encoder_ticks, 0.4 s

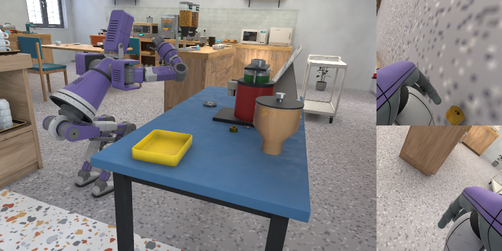R joints 136 41 -50 119 -106 105 -127, 562 -110 767, 0 0 -100, 97 26 0, 32, tips 15 14 124, 15 79 126, 6 43 74, -10 40 66. L joints 46 24 -54 53 11 -74 122, 209 299 44, -49 -9 -87, -4 -99 12, 26, tips 15 -18 124, 15 -75 125, 6 -43 74, -10 -41 66. Torso joints 18. Base. Camera -924 -1415 1057, 76 54 -34, 59 -81 4
3593,2514,1481,3403,846,3247,608,32,15,14,124,15,79,126,6,43,74,-10,40,66,2570,2316,1432,2656,2169,1206,3435,26,15,-18,124,15,-75,125,6,-43,74,-10,-41,66,18,0,0,2048

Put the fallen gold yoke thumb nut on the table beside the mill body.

3593,2515,1481,3403,846,3247,608,32,15,14,124,15,79,126,6,44,74,-10,40,66,2600,2262,1429,2527,2161,1275,3422,26,15,-18,124,15,-75,125,6,-43,75,-10,-41,66,18,0,0,2048
